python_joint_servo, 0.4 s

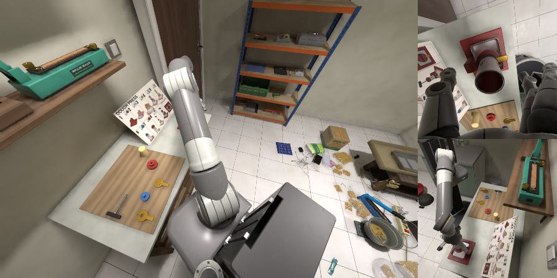R joints 21 51 -19 63 -8 82 109, 658 -363 986, 0 0 -100, -99 -14 0, 144, tips 0 -84 179, 30 118 163, 0 83 180, -30 115 165. Torso joints 764. Base. Camera -7 103 1626, 44 -43 -79, -71 -71 0
arm.servo_j([0.369, 0.883, -0.337, 1.091, -0.134, 1.431, 1.903])
arm.gripper.move(0.144)
arm.move_thumb(0.000, -0.084, 0.179)
arm.move_index(0.030, 0.118, 0.163)
arm.move_middle(0.000, 0.083, 0.180)
arm.move_ring(-0.030, 0.115, 0.165)
torso.move(0.764)
base.move(0.000, 0.000, 0.000)

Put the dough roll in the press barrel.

arm.servo_j([0.369, 0.877, -0.339, 1.087, -0.138, 1.443, 1.901])
arm.gripper.move(0.149)
arm.move_thumb(0.000, -0.085, 0.176)
arm.move_index(0.030, 0.125, 0.157)
arm.move_middle(0.000, 0.081, 0.178)
arm.move_ring(-0.030, 0.125, 0.157)
